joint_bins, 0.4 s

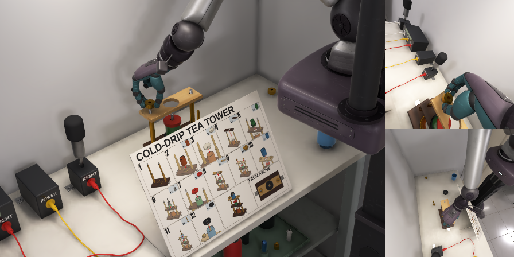R joints 7 58 37 109 44 -27 -67, 519 219 283, 0 0 -100, 91 42 0, 20, tips 15 28 124, 24 63 126, 6 63 125, -10 43 56, -22 41 51. Torso joints 936. Base. Camera -546 1045 1170, 60 -55 -59, -70 -71 -5

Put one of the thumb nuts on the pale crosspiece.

128 130 128 127 127 127 128 13 128 129 128 128 128 128 128 128 128 128 128 128 128 128 128 128 128 128 128
